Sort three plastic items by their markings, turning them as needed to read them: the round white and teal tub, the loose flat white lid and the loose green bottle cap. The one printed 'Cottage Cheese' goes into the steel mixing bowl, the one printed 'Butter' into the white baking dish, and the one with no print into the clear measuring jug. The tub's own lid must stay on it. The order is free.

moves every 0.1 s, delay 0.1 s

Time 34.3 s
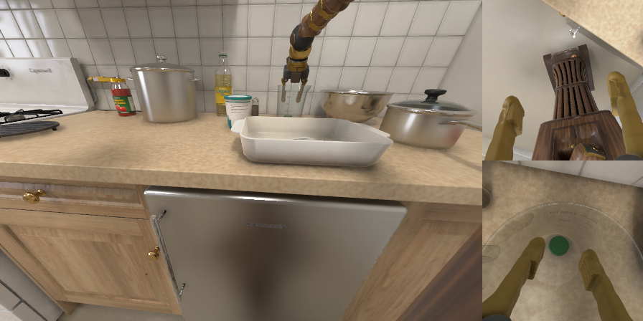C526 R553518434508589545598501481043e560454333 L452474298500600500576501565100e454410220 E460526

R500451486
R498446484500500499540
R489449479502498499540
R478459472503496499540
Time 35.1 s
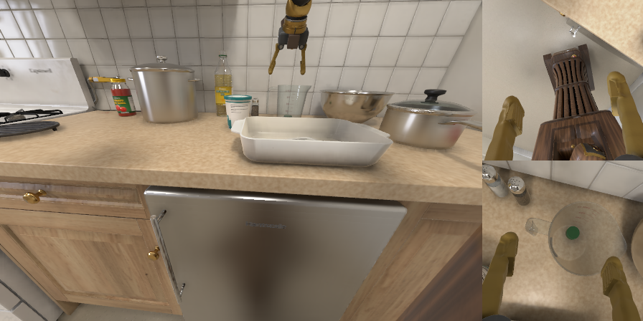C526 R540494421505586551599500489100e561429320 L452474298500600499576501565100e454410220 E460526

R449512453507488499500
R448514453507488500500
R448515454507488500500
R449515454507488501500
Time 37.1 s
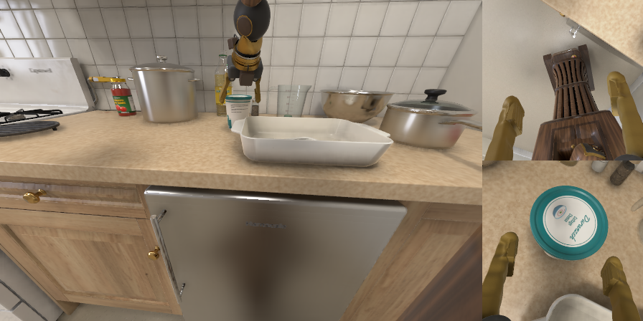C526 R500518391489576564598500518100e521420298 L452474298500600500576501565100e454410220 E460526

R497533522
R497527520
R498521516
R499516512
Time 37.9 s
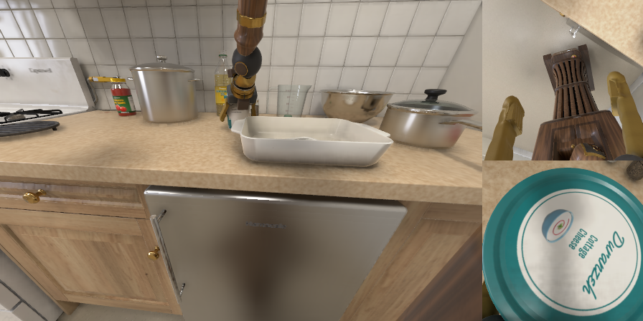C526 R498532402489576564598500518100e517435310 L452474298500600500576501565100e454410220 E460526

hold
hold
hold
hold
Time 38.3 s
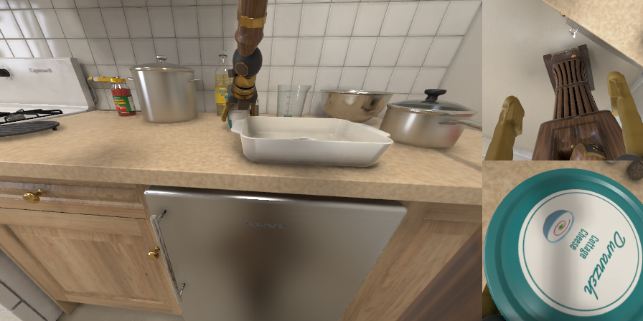C526 R498532402488575565598501518089e517435310 L452474298500600500576501565100e454410220 E460526

hold
hold
R501489498
R502476498500500500500
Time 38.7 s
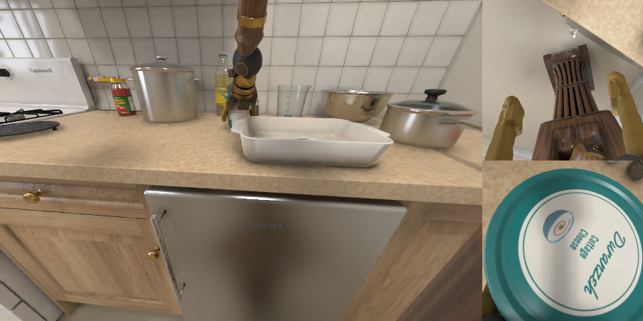C526 R498532402488575565598500518089e517435310 L452474298500600500576501565100e454410220 E460526

R505457500501501500500
R509444500501503500500
R517438501501505500500e530478500
R524439503500507500500e530481501
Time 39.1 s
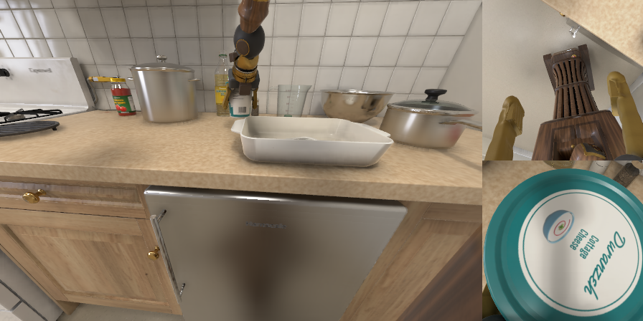C526 R500519402490575565599500515089e523428308 L452474298500600500576501565100e454410220 E460526

R533444506500509500500e530486503
R541448508500510500500e529491505
R550454511500511500500
R557459513501511500500
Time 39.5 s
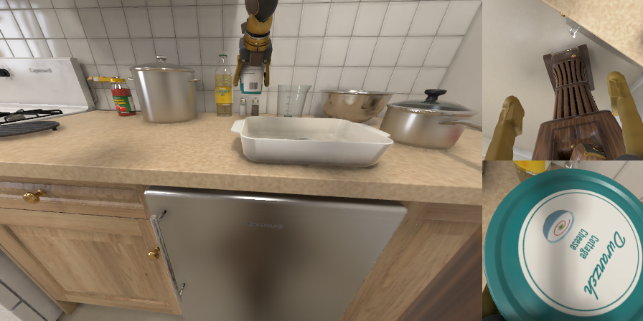C526 R511501405497576565600500505089e534418305 L452474298500600500576501565100e454410220 E460526

R562467514501511500500
R566473514501512500500
R568478515501512500500
R570482515500512499500
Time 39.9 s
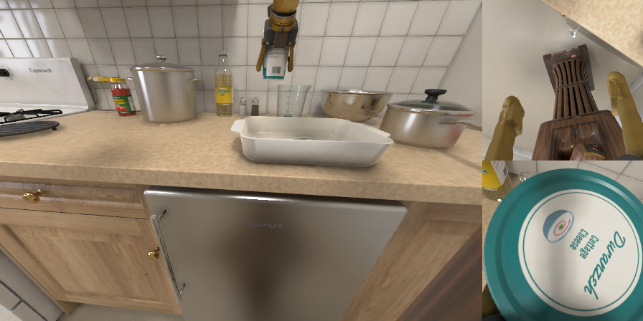C526 R531491411505575565600501492089e547415305 L452474298500600500576501565100e454410220 E460526

R571486516500512499500
R571489516500512499500
R572493515501512500500
R572495515501512500500
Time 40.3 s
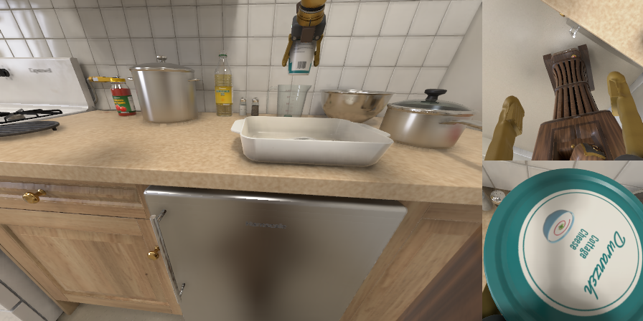C526 R554487417514576564598500478089e558416308 L452474298500600500576501565100e454410220 E460526

R572497515501512500500
R572498515501512499500
R571501514501512499500
R571502514501512499500
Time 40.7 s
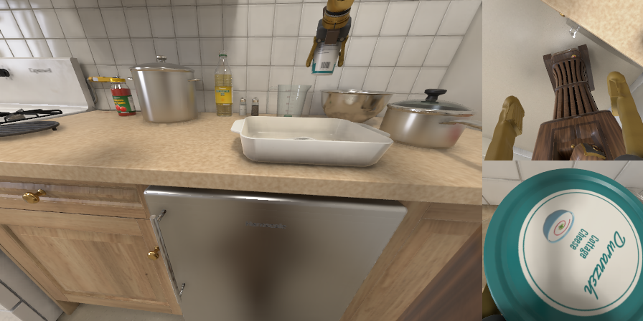C526 R578487424523576561594500465089e569421313 L452474298500600500576501565100e454410220 E460526

R570503513501512499500
R569504513501511499500
R567506512500510499500
R563508511500508500500
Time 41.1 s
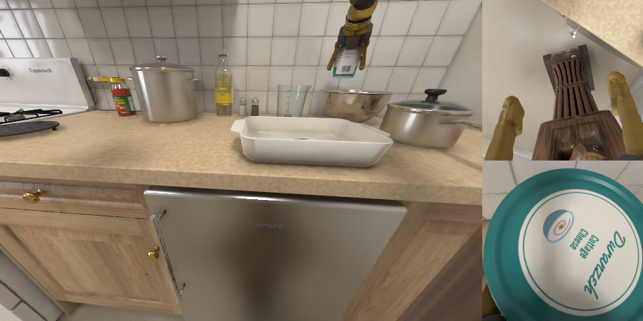C526 R601490430531576557588500453089e578432319 L452474298500600500576500565100e454410220 E460526

R549511506
R533513501
R517509496
hold
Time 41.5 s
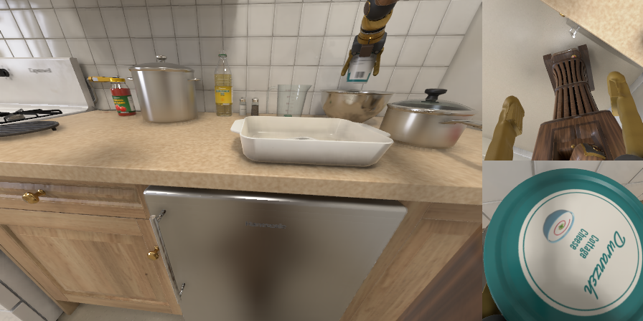C527 R617495434534577555585500448089e584448326 L452474298500600500576501565100e454410219 E460526

hold
hold
hold
hold
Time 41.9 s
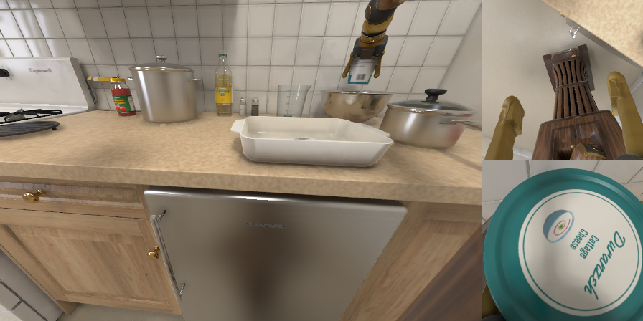C526 R618496434534576555585500448089e585450327 L452474298500600500576501565100e454410220 E460526

hold
R498497491
hold
hold
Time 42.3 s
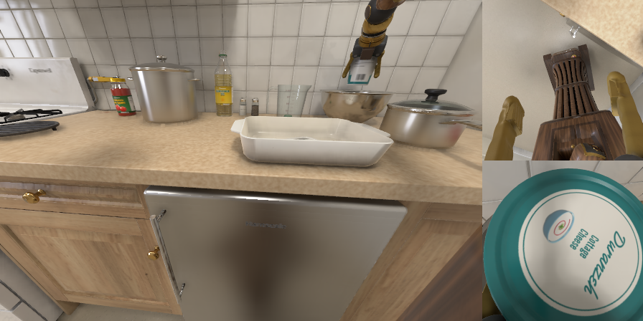C526 R618496434534576555585500448089e585450327 L452474298500600500576501565100e454410220 E460526

hold
hold
R499505493
R499516493
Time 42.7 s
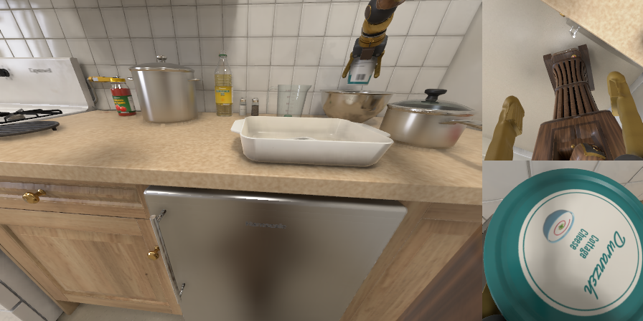C526 R618496434534576555585500448089e585449326 L452474299500600500576501565100e454410220 E460526

R499532493501500499500
R500544494
R500551495
R500553495
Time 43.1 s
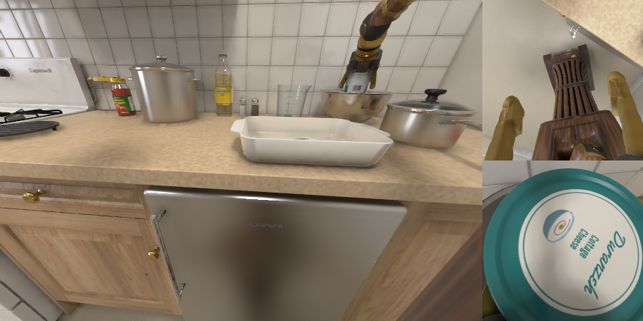C526 R618507434534576556585499448089e585451327 L452474298500600500576501565100e454410220 E460526

R500548495501500500500
R500541494
R500530493
R499521493
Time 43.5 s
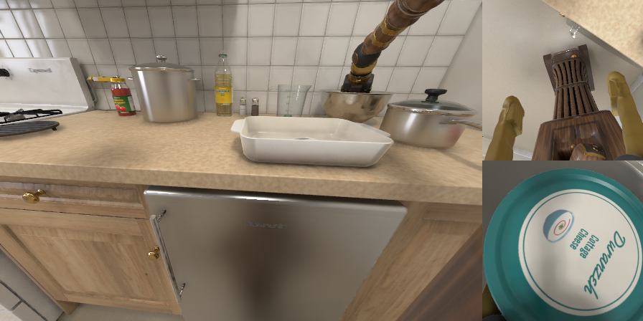C527 R618524435535575556585499448089e584459330 L452474298500600500576501565100e454410219 E460526

R499513494
R499508494
R499503494
hold
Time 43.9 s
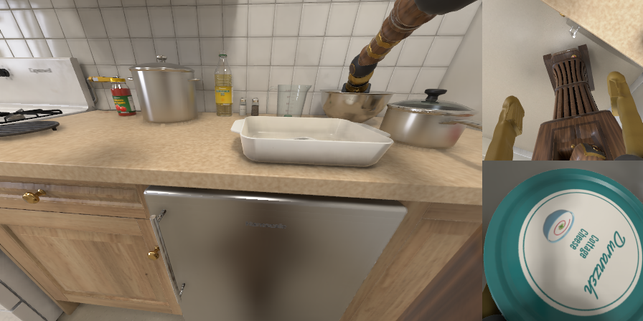C526 R618531435534575556585500448089e584464331 L452474298500600500576501565100e454410220 E460526

R500497493
R500496493
hold
hold
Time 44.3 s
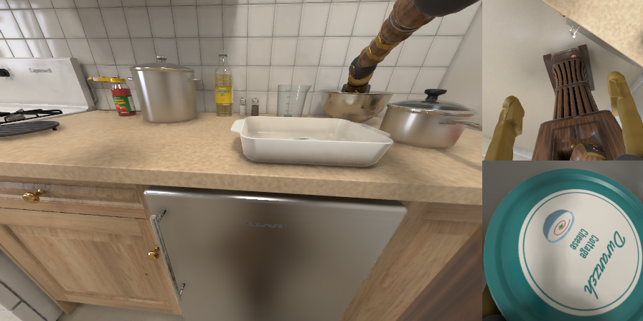C526 R618531435534575556585500448089e584465331 L452474298500600500576501565100e454410220 E460526

R500497494500501500511
hold
hold
hold
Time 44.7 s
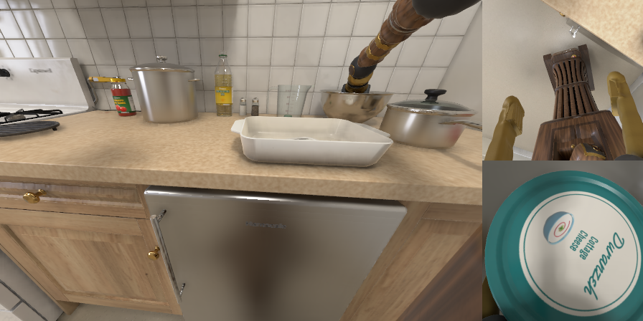C526 R618531435534575556585500447100e584465332 L452474298500600500576501565100e454410220 E460526

R499495492
R497489490
R495482488500499499500
R493475486
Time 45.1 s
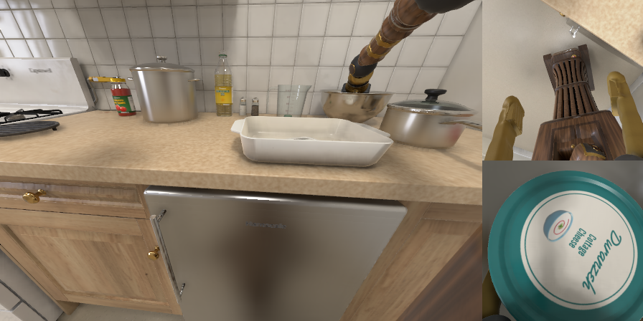C526 R618530434534575556585500447100e584464331 L452474298500600500576501565100e454410220 E460526

R492470485
R492468483
R491462481501500500500
R489454478e480463491
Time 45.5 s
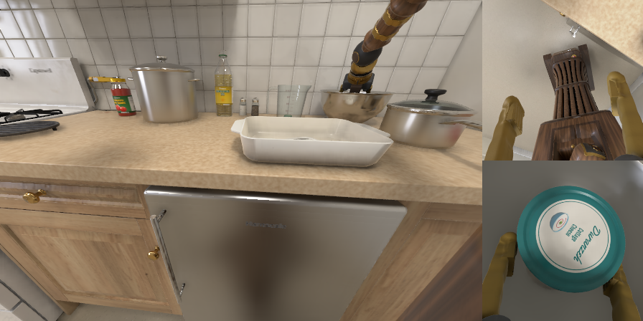C526 R615521430534575556586500448100e583452328 L452474298500600500576501565100e454410220 E460526

R487446475
R486442474
R487447476
R490458480
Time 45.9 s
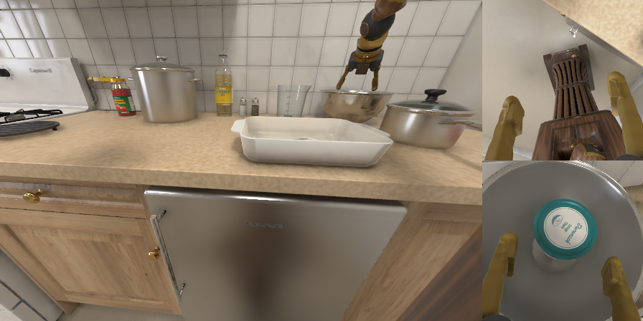C526 R611504423534575557586501448100e579435321 L452474298500600499576501565100e454410220 E460526

R493472486
hold
hold
hold
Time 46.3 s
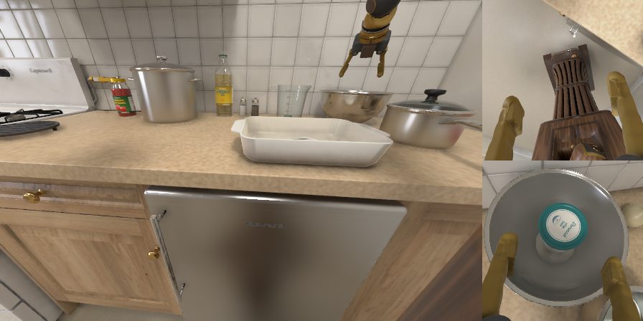C526 R608495419534575557585500448100e578426315 L452474298500600500576501565100e454410220 E460526

hold
hold
hold
R502499498
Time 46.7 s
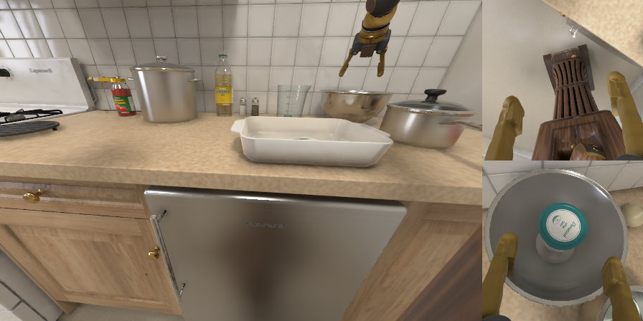C526 R608495419534575557585500448100e578426315 L452474298500600500576501565100e454410220 E460526

hold
hold
hold
hold
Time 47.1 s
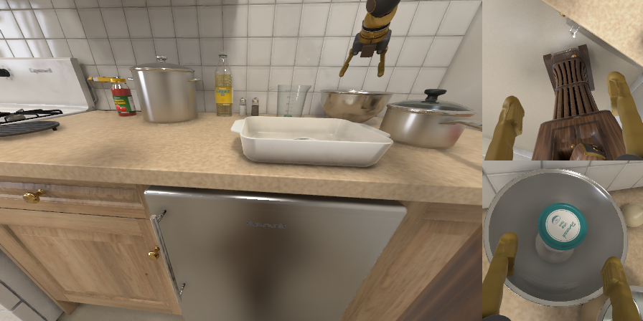C526 R609495419534575557585500448100e578426315 L452474298500600500576501565100e454410220 E460526

hold
hold
hold
hold
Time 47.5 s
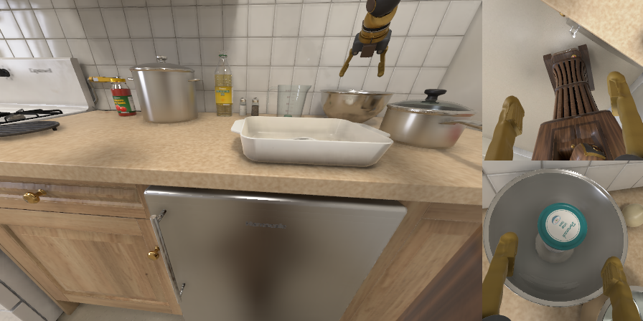C526 R609495419534575557585500448100e578426315 L452474298500600500576501565100e454410220 E460526

hold
hold
hold
hold
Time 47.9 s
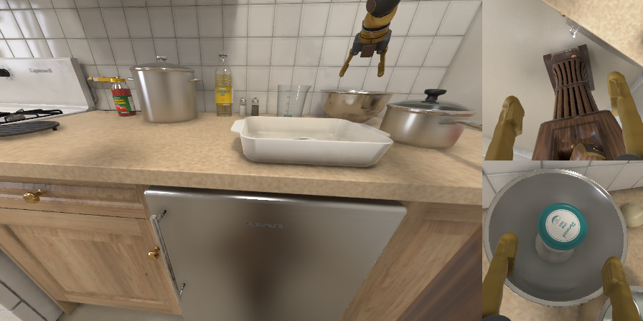C526 R609495419534575557585500448100e578426315 L452474298500600500576501565100e454410220 E460526

hold
hold
hold
hold
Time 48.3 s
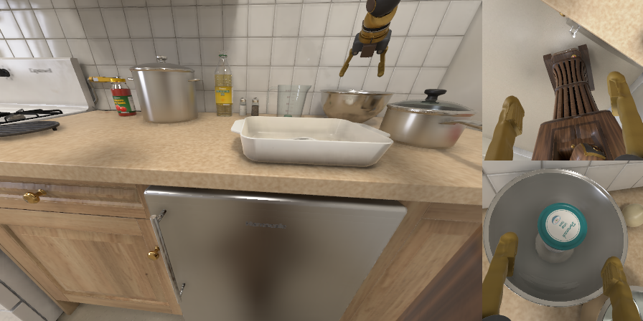C526 R609495419534575557585500448100e578426315 L452474298500600500576501565100e454410220 E460526

done
